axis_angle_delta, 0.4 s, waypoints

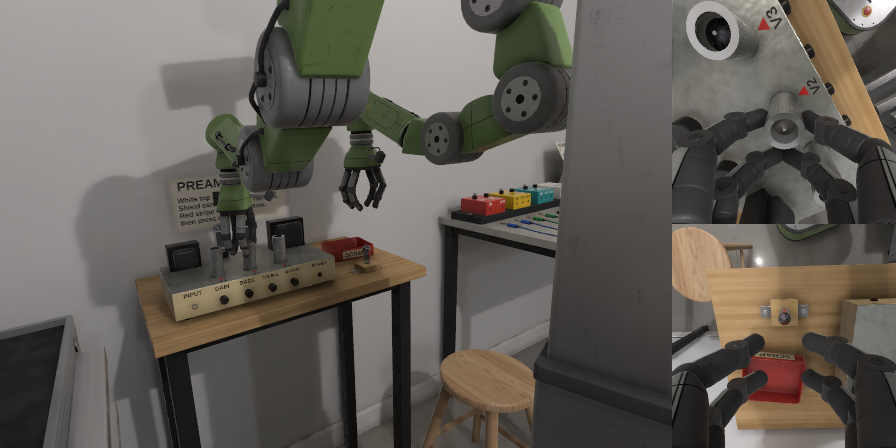R 468 -312 180, 0 0 -100, 31 95 0, 31, tips 18 -24 147, 18 23 147, -18 23 147, -18 -23 147. L 595 -11 115, 0 0 -100, -62 79 0, 24, tips 18 20 147, 18 -20 146, -18 -6 146, -18 5 146. Base. Camera -137 481 366, 65 -73 -23, -75 -65 -5

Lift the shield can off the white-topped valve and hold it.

right position: 0.0 0.0 0.0; gripper: 3.2; thumb: 0.0 0.0 0.0; index: 0.0 0.0 0.0; middle: 0.0 0.0 0.0; ring: 0.0 0.0 0.0
left position: -1.1 0.5 -0.1; rotation: 0.00 0.00 1.00 39.8; gripper: 0.9; thumb: 0.1 -1.2 -0.5; index: 0.0 1.8 -0.7; middle: 0.0 1.5 -0.8; ring: 0.0 -1.5 -0.8
base: 0.0 0.0 0.0
